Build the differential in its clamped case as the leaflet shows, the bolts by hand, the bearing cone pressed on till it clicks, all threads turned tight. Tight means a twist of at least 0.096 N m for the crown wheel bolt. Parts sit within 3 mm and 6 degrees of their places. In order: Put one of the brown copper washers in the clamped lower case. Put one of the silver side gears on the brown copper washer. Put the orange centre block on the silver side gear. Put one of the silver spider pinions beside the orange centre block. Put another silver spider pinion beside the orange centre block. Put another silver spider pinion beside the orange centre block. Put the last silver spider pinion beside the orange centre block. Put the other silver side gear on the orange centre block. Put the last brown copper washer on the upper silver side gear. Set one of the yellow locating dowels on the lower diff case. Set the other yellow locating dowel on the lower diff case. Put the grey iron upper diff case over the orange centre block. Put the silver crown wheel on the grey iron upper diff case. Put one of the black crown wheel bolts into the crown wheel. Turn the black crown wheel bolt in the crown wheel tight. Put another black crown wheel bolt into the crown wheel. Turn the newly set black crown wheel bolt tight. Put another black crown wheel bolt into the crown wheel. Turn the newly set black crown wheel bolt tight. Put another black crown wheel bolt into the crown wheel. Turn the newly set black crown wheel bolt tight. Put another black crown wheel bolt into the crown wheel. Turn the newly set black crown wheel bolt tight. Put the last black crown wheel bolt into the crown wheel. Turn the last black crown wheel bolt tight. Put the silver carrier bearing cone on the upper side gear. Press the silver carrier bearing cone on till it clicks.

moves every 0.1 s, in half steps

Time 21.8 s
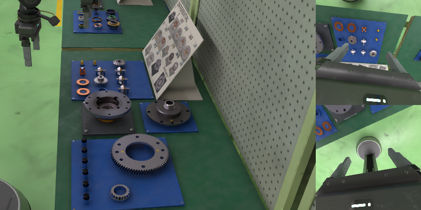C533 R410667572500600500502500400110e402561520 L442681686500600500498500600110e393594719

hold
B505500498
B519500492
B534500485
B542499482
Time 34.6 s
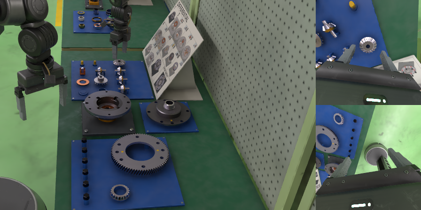C533 R436668495500600500425500434110e393581454 L477728705500600500547500588074e425626717

hold
L501498499
hold
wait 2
L500516497
L500532497
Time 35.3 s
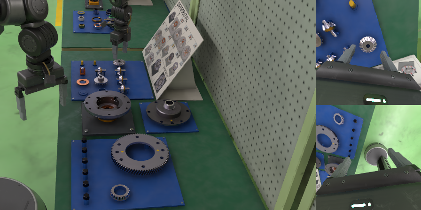C533 R436667495500600500425500434110e393581454 L477729705500600500547500588074e426626717

L499542499
L500540500
L500532500
L500522500
L500510500
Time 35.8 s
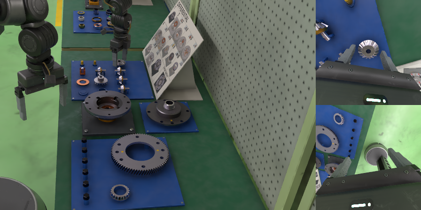C533 R436668495500600500425500434110e393581454 L477738705500600500547500588074e427632715

hold
hold
L499500501500500500477
hold
hold
hold
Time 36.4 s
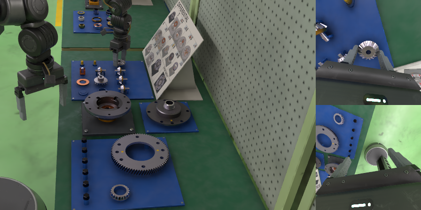C533 R436668495500600500425500434110e393581454 L477738705500600500547500588059e427633715

L500500500
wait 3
L500478500
L500454500
L501418499
L499398490
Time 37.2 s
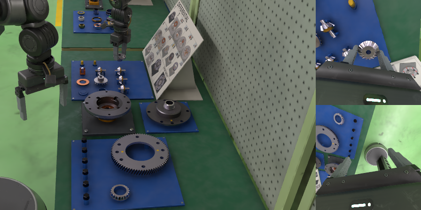C533 R436668495500600500425500434110e393581454 L477727705500600500547500588058e426628717

L497408455
L496438412e514462482
L496472382e532478461
L497490371e539494451
L493500366e543500443
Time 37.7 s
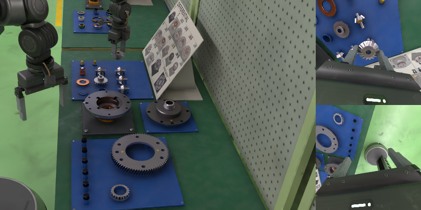C533 R436668495500600500425500434110e394581454 L476716680500600501547499588058e429620712

L493498364e548500430
L494498368e547500426
L494498368
L493498366
L493498366
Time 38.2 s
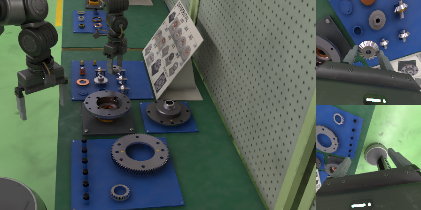C533 R436668495500600500425500434110e393581454 L475716646500600500547500588058e441621692

L494498368e536506403
L496498369e531502394
L493498369e526504388
L493498375e519510392
L495498389e512506406
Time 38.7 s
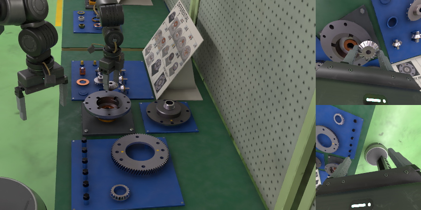C533 R436668495500600500425500434110e393581454 L473716613500600500547500588058e449622666

L495500405e506506414
L497502428
L496512445
L498528467
L499540484
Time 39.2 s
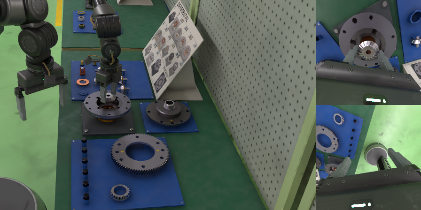C533 R436668495500600500425500434110e394581454 L473721598500600500547500588058e450626649

L502536496
L500524500
L500512500
L499510501
L500506500
